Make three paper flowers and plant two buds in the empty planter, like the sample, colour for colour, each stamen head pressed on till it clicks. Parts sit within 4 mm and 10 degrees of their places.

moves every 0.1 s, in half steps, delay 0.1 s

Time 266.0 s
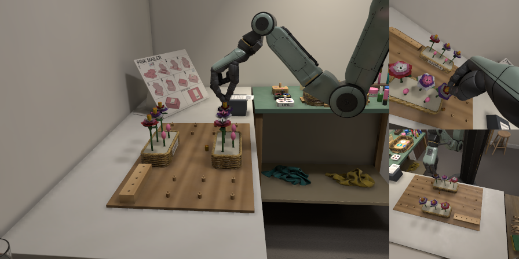C520 R522572531500600500403500525002t520546648i531568650m508567650r487549573e612569498

Rr500500505
Rr500499504
hold
R500502500
R499510498
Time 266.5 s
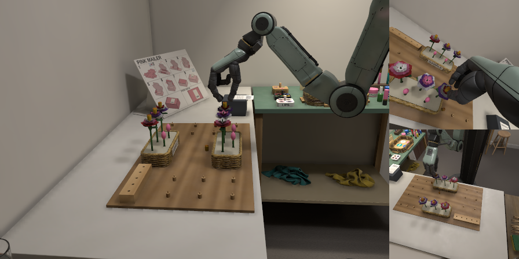C520 R522572531500600500403500525016t520539649i531573650m508574650r487548580e612569498

R500514497
R500514497
R499510498
R499506498
hold
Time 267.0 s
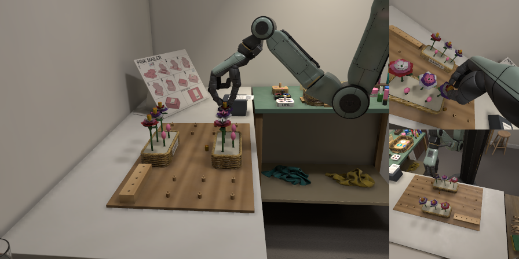C520 R522575530500600500403500525016t520539649i531573650m508574650r487548580e614570497

hold
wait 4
R500500497t500504500i500498501m500496500
R503500493t500506500i500496501m500494500
hold
Rt500505500i500493500m500494500
